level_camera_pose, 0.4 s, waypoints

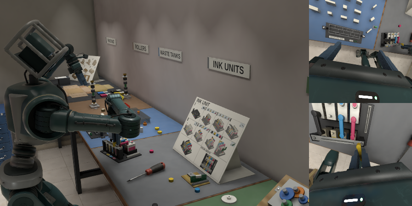R -207 601 1504, -1 100 0, 85 1 -53, 9. L -426 384 1885, 36 93 -1, 37 -16 -91, 110. Base. Camera 703, -1 27 96, 100 4 0
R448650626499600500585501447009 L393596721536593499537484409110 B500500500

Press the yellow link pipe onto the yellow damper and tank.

R447652648500600501565501424000 L394596721536593499537484409110
